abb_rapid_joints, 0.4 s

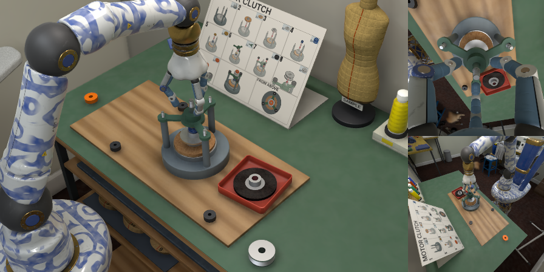R joints 13 18 15 90 -4 72 53, 516 -8 983, 1 1 -100, 64 -77 0, 56, tips 0 -36 146, 31 18 146, -31 18 146. Torso joints 426. Base. Camera -227 -881 1872, 50 56 -66, 71 -70 -5
MoveAbsJ [13.1,17.9,15.1,90.0,-4.4,72.5,52.7], vmax, fine, tool0;
g_MoveTo 55.6;
Set_thumb [0.0,-35.5,146.2];
Set_index [30.9,18.2,146.5];
Set_middle [-31.4,17.7,146.4];
Set_torso [426.1];
Set_base [0.0,0.0,0.0];

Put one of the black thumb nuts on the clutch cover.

MoveAbsJ [17.0,13.2,13.9,88.6,-3.1,78.7,44.9], vmax, fine, tool0;
g_MoveTo 47.4;
Set_thumb [0.0,-31.5,146.2];
Set_index [27.0,15.2,146.5];
Set_middle [-27.4,15.7,146.4];
Set_base [-0.2,0.0,0.0];
